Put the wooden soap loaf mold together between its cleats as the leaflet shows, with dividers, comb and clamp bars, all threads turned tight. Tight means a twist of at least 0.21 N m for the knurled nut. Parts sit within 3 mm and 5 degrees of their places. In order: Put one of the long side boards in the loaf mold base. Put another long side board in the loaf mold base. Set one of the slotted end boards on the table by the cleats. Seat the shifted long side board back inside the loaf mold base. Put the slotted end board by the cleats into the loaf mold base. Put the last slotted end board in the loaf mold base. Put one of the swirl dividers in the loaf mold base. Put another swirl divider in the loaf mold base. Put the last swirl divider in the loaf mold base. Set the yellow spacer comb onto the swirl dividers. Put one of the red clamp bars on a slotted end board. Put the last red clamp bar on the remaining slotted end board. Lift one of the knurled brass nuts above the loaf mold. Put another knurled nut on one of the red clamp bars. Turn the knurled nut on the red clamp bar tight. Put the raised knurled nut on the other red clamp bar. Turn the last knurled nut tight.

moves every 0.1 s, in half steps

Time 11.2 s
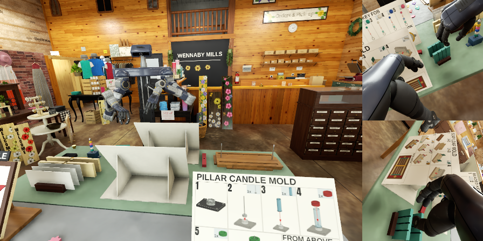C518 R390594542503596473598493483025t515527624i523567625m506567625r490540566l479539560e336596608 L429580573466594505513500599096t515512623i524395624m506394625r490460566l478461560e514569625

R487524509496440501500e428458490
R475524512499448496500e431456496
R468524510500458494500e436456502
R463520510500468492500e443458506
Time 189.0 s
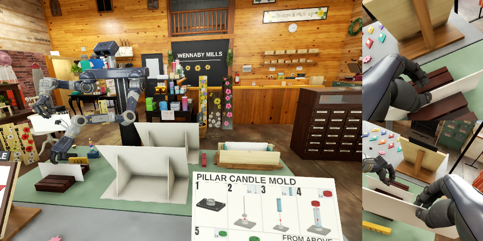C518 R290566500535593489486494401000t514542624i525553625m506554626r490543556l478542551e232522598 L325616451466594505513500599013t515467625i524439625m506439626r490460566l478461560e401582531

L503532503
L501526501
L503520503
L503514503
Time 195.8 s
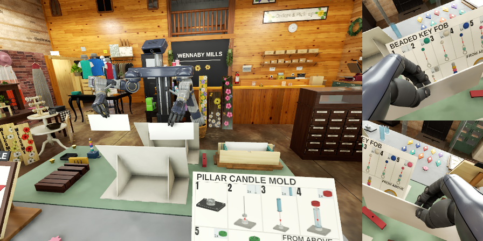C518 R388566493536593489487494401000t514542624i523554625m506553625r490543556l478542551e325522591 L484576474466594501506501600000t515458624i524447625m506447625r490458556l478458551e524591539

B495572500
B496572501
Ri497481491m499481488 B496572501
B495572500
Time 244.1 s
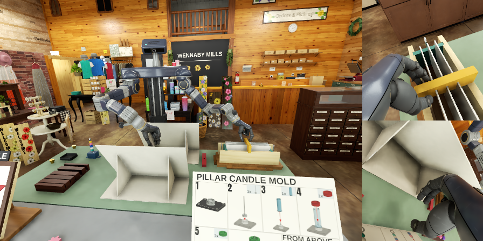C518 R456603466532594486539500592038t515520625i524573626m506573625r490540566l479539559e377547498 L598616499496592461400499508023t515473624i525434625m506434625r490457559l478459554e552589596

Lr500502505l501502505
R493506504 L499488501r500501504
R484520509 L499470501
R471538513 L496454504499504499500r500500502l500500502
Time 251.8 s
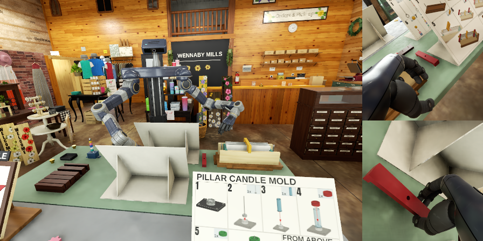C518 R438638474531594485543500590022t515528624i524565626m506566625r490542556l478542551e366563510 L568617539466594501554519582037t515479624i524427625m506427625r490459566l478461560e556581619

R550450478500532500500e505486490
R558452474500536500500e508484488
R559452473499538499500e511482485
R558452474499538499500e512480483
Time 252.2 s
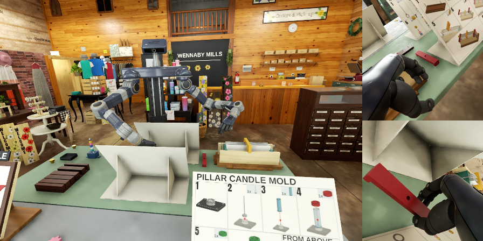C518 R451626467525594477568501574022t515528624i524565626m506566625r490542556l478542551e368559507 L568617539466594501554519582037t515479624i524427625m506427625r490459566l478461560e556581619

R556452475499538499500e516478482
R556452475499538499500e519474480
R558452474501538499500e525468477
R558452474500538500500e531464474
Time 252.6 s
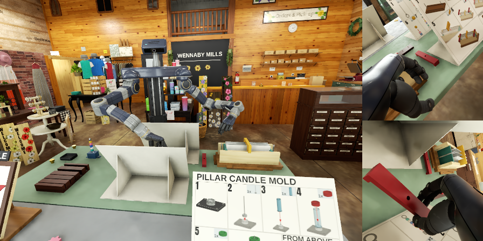C518 R464616461517594471586500551022t515528624i524565626m506566625r490542556l478542551e372553502 L568617539466594501554519582037t515479624i524427625m506427625r490459566l478461560e556581619

R558452471499538499500e534458474
R556454473499538499500
R556454473500538500500
R558452474500538500500
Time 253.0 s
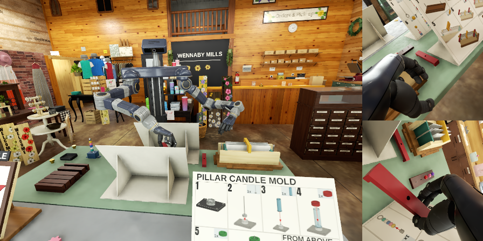C518 R476606454507594467597501525022t515528624i524565626m506566625r490542556l478542551e380543497 L568617539466594501554519582037t515479624i524427625m506427625r490459566l478461560e556581619

R558452474500538500500
R556454475499538499500e563440483
R553456475499536499500e566444488
R546458476499532499500e563452494
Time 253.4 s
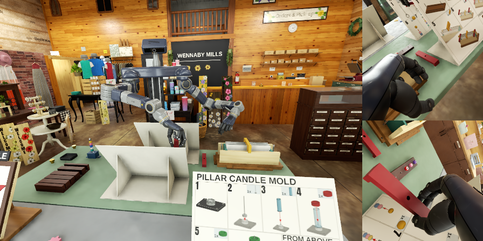C518 R489596448498594466600501497022t515528624i524565626m506566625r490542556l478542551e394530493 L569617539466594501554519582037t515479624i524427625m506427625r490459566l478461560e556581619

R536468483501524499500
R522478491500516500500
Rt502509498r500501499
hold
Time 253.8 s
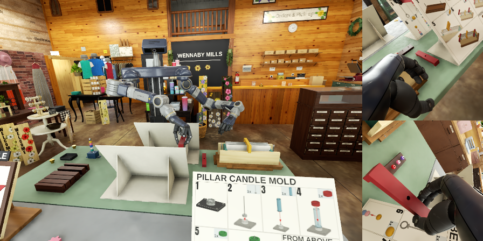C518 R495591445493594467599501484022t515528624i524565626m506566625r490542556l478542551e401525493 L569617539466594501554519582037t515479624i524427625m506427625r490459566l478461560e556581619

hold
hold
hold
hold
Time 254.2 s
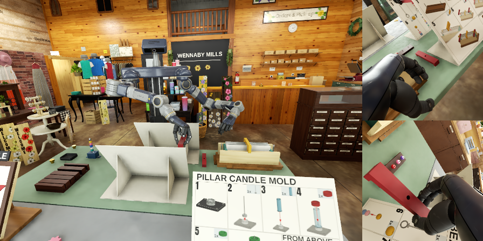C518 R495592445493594466599501484022t516528625i524565626m506565625r490543556l478542551e401525493 L568617539466594501554519582037t515479624i524427625m506427625r490459566l478461560e556581619

B501504500
B502510500
B504517500
B506523500
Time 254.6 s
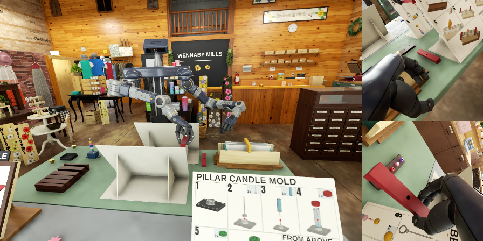C518 R499591446494594466599501484022t516528625i524565626m506565625r490543556l478542551e405525493 L573617539467594501554519582037t515479624i524427625m506427625r490459566l478461560e560581619

R506498503500500500500 B507530500
B508536500
B510541500
B512546500
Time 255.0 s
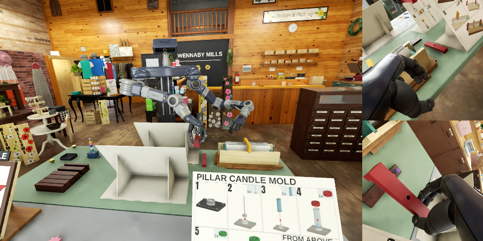C518 R517591447494594467599501484022t516528625i524565626m506565625r490543556l478542551e421525495 L591617541466594501554519582037t515479624i524427625m506427625r490459566l478461560e576581620

B512551500
B513555500
B514558500
B514560500
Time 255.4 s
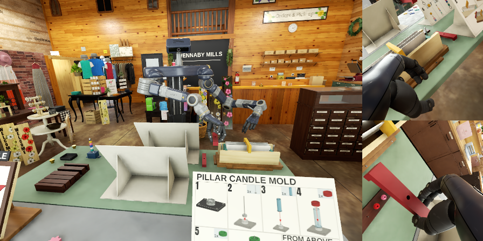C518 R542591449494594467599501484022t516528625i524565626m506565625r490543556l478542551e445525496 L616617542466594501554519582037t515479624i524427625m506427625r490459566l478461560e601581622

B515561500
B515562500
B515563500
B515563500
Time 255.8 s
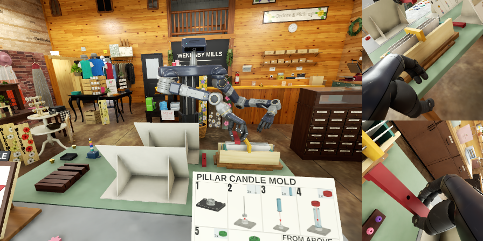C518 R567591451494594467599501484022t516528625i524565626m506565625r490543556l478542551e473525498 L641617544466594501554519582037t515479624i524427625m506427625r490459566l478461560e629581624

B515561500
B514559500
B513556500
B512552500
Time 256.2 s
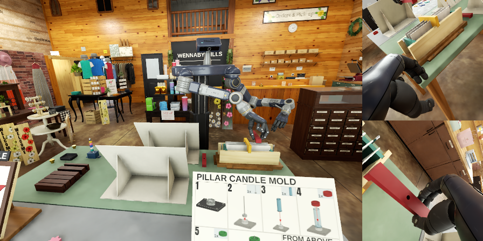C518 R597591453494594466599501484022t516528625i524565626m506565625r490543556l478542551e500525500 L671617546466594501554519582037t515479624i524427625m506427625r490459566l478461560e656581626

Rt500509497 B512547500
B511543499
B509538499
B507532500
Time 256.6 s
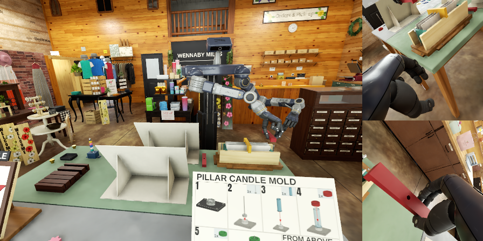C518 R615592454494594467599501484022t515528624i524565626m506565625r490543556l478542551e519525502 L689617547466594501554519582037t515479624i524427625m506427625r490459566l478461560e675581627

B506526501
R494498503 B505519500
B503512500
B501505500
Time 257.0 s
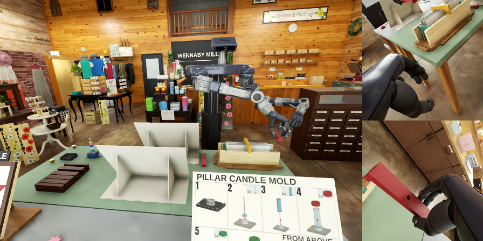C518 R623592455494594466599501484022t515528624i524565626m506565625r490543556l478542551e529525502 L697617548466594501554519582037t515479624i524427625m506427625r490459566l478461560e684581628

hold
hold
hold
hold
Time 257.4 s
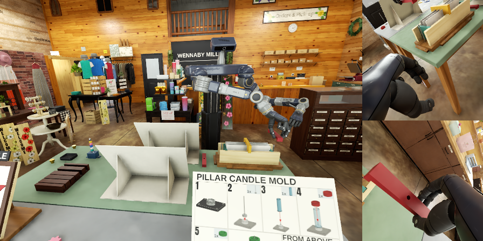C518 R622591454494594466599501484022t515528624i524565626m506565625r490543556l478542551e529525502 L696617548466594501554519582037t515479624i524427625m506427625r490459566l478461560e685581628

hold
hold
hold
hold
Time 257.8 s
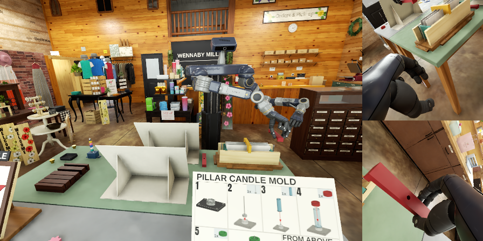C518 R623592455494594467599501484022t515528624i524565626m506565625r490543556l478542551e529525502 L697617548466594501554519582037t515479624i524427625m506427625r490459566l478461560e685581628

R504510513
R514526527501500499500
R524542543501498499500
R529554555503498497500
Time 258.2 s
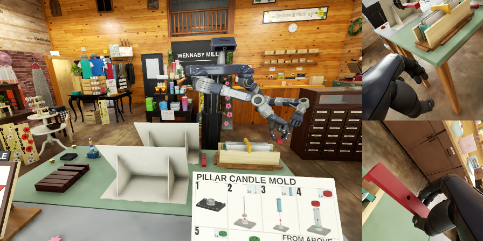C518 R627599461495594467599500485022t515528624i524565626m506565625r490543556l478542551e531527502 L697617548466594501554519582037t515479624i524427625m506427625r490459566l478461560e685581628

R532558558503498497500e530520500
R530556556502498496500e528516501
R524544546502498496500e525516501
R516530535e523512501
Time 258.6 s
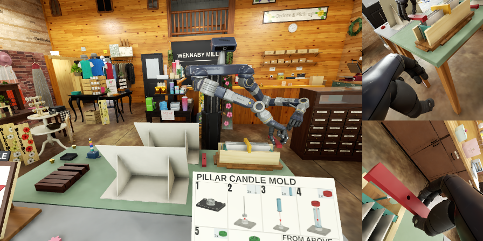C518 R634610472497595469599498486022t515528624i524565626m506565625r490543556l478542551e537530502 L697617548466594501554519582037t515479624i524427625m506427625r490459566l478461560e685581628

R506516519
hold
hold
R496498501
hold
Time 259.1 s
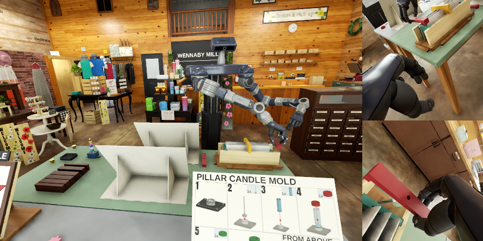C518 R634611473497595469599498486022t515528624i524565626m506565625r490543556l478542551e539531502 L697617548466594501554519582037t515479624i524427625m506427625r490459566l478461560e685581628

R497502503
R497506503501500499500
R499512501
R497514500
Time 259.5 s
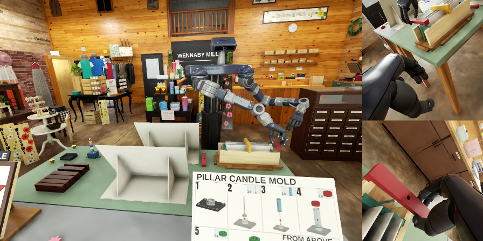C518 R634613473498595470599498486022t515528624i524565626m506565625r490543556l478542551e539533502 L697617548466594501554519582037t515479624i524427625m506427625r490459566l478461560e685581628

R497514503
R497512503
R497510503
R497510503
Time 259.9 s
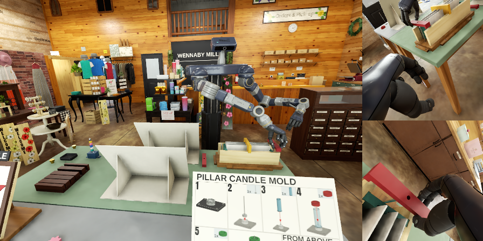C518 R634616473498595470599498486022t515528624i524565626m506565625r490543556l478542551e539535502 L697617548466594501554519582037t515479624i524427625m506427625r490459566l478461560e685581628

R497508503
R497506503
hold
hold
Rt501508499i499494498
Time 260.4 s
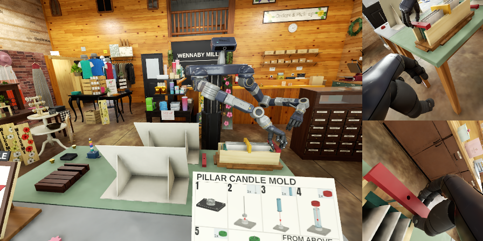C518 R634618473498595470599498486022t515528624i524565626m506565625r490543556l478542551e539536503 L697617548466594501554519582037t515479624i524427625m506427625r490459566l478461560e685581628

hold
hold
hold
R496498501
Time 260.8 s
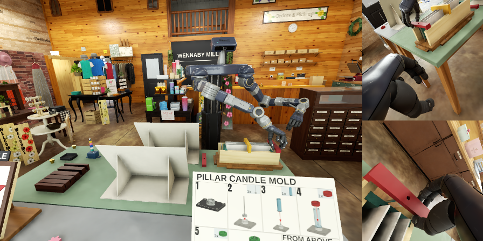C518 R634618473498595470599498486022t515528625i524564625m506565625r490543556l478542551e539536503 L697617548466594501554519582037t515479624i524427625m506427625r490459566l478461560e685581628

hold
hold
hold
R497504503499500501500
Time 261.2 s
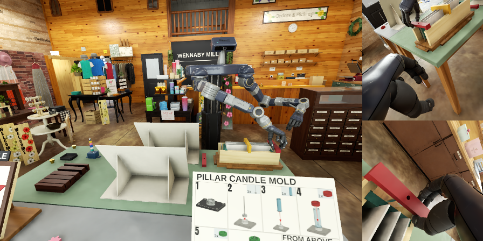C518 R634618473498595470599498486022t515528625i524565625m506565625r490543556l478542551e539536503 L697617548466594501554519582037t515479624i524427625m506427625r490459566l478461560e685581628

R497512503500498503500
R497516503500498503500
R497514503498500504500
hold
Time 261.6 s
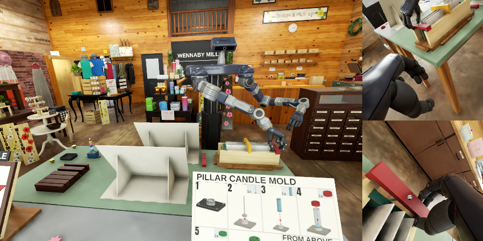C518 R634620473496595469599500487022t515528625i524565625m506565625r490543556l478542551e541537503 L697617548466594501554519582037t515479624i524427625m506427625r490459566l478461560e685581628

R497502503
hold
hold
R496498501
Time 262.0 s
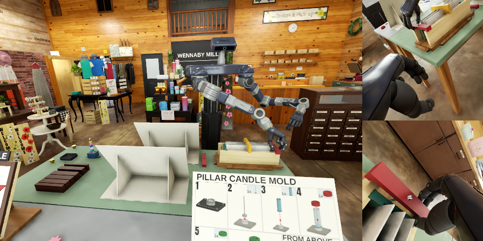C518 R634620473495595469599501486022t515528625i524565625m506565625r490543556l478542551e541537503 L697617548466594501554519582037t515479624i524427625m506427625r490459566l478461560e685581628

R496494501
R497490503
R497488503e500490500
Re503490500
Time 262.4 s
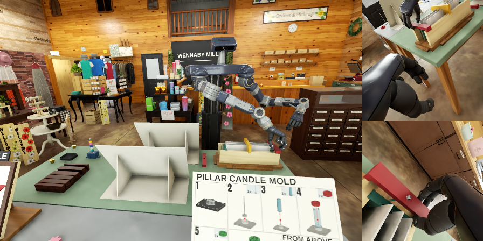C518 R634619473495595469599501486022t516528625i524565625m506565625r490543556l478542551e541536503 L697617548466594501554519582037t515479624i524427625m506427625r490459566l478461560e685581628

hold
hold
hold
R499502501503498500500
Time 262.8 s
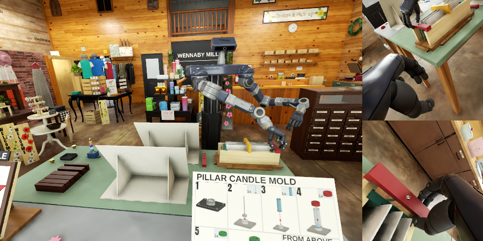C518 R634619473495595469599501486022t516528625i524565625m506565625r490543556l478542551e541535503 L697617548466594501554519582037t515479624i524427625m506427625r490459566l478461560e685581628

R497506503t500509498
R496508501
R496508501501498501500
hold
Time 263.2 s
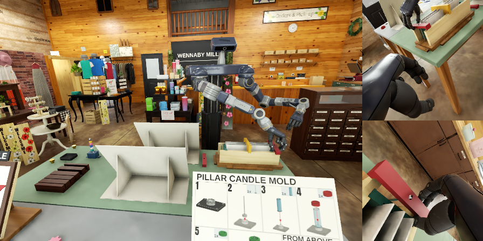C518 R634620473495595470599501488022t515528625i524565625m506565625r490543556l478542551e541537503 L697617548466594501554519582037t515479624i524427625m506427625r490459566l478461560e685581628

hold
hold
R496498501
R496492501
R496486501
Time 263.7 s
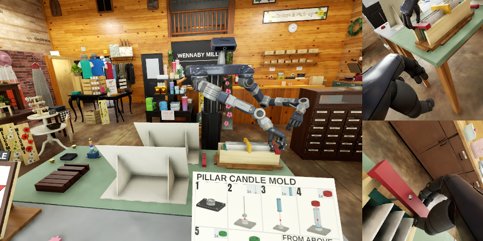C518 R634620473495595471599502488022t515528625i524565625m506565625r490543556l478542551e541537503 L697617548466594501554519582037t515479624i524427625m506427625r490459566l478461560e685581628

R497482503
R497482503
R497484503
hold
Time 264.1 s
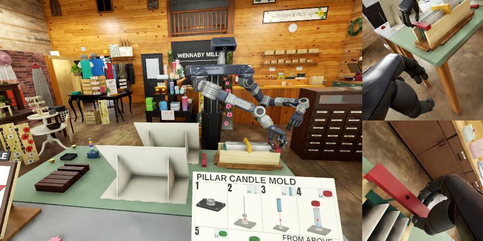C518 R634617473495595471599502488022t516528625i524565625m506565625r490543556l478542551e540535503 L697617548466594501554519582037t515479624i524427625m506427625r490459566l478461560e685581628

hold
hold
R497500500503500497500
R497500500506498497500
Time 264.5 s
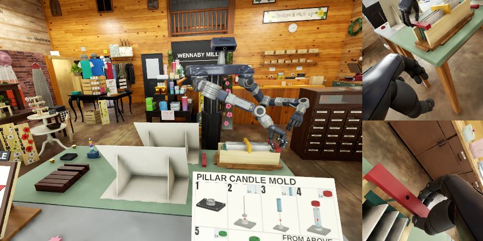C518 R634617473495596471599501488022t515528625i524565625m506565625r490543556l478542551e540535503 L697617548466594501554519582037t515479624i524427625m506427625r490459566l478461560e685581628

R496502501507498499500
R496502501507498499500
hold
R497500503
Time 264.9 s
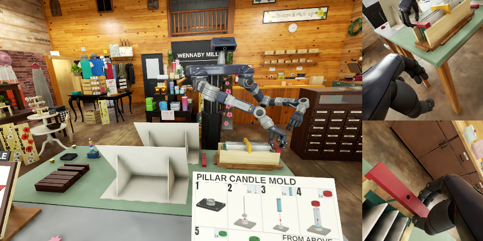C518 R634617473496597476599501489022t516528625i524565625m506565625r490543556l478542551e539538503 L697617548466594501554519582037t515479624i524427625m506427625r490459566l478461560e685581628

Rt499509498i500495499
hold
hold
R497496503
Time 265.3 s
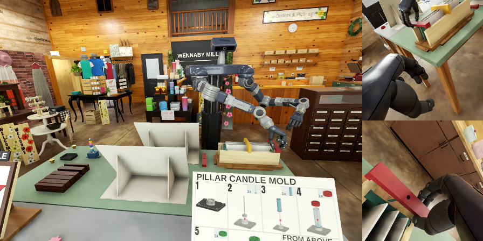C518 R634617473496597476599501489022t515528625i524565626m506565625r490543556l478542551e539538503 L697617548466594501554519582037t515479624i524427625m506427625r490459566l478461560e685581628

R497492503
R496488501
R496486501
R497486503
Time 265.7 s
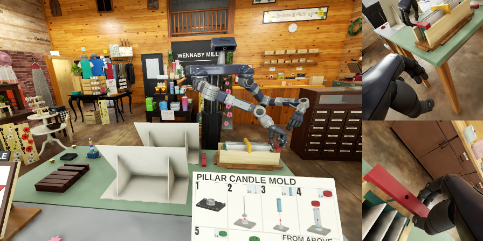C518 R634616473496597476599501489022t515528625i524565626m506565625r490543556l478542551e539537503 L697617548466594501554519582037t515479624i524427625m506427625r490459566l478461560e685581628

R499488501
hold
hold
R497498503
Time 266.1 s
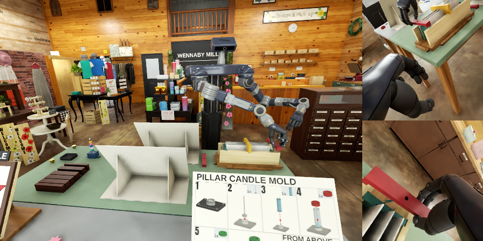C518 R634614473496597476599501489022t514528625i524565626m506565625r490543556l478542551e539536503 L697617548466594501554519582037t515479624i524427625m506427625r490459566l478461560e685581628

hold
hold
R497498503503504497500
R497500503504506496500e500500500
R497502503504506496500t502509498
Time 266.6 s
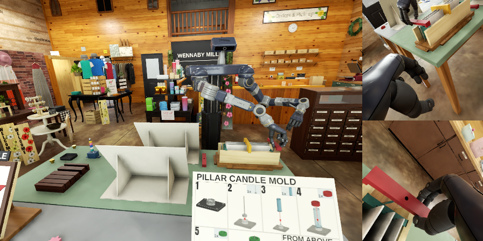C518 R634615473497597477599500487022t514528625i524565626m506565625r490543556l478542551e538536502 L697617548466594501554519582037t515479624i524427625m506427625r490459566l478461560e685581628

R499502501504504496500
R499504501
R496504501500502500500
R497506503
